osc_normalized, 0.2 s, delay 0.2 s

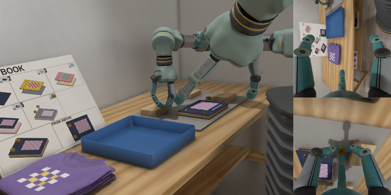R 537 -326 61, 0 0 -100, 64 -77 0, 19, tips 0 -17 146, 14 8 146, -17 9 147. L 405 290 283, 33 -66 -68, -91 -2 -41, 142, tips 0 82 147, 71 -41 147, -71 -41 147. Base. Camera 441 946 411, 13 -96 -24, -99 -12 -5

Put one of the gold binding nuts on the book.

[-0.123, -0.075, -0.015, -0.002, -0.007, 0.235, 0.95, 0.000, 0.000, 0.000, 0.000, 0.000, 0.000, 0.000, 0.000, 0.000, 0.000, -0.002, 0.001, 0.000, 0.000, 0.000, -1.00, 0.000, 0.000, 0.000, 0.000, 0.000, 0.000, 0.000, 0.000, 0.000, 0.000, 0.000, 0.000]
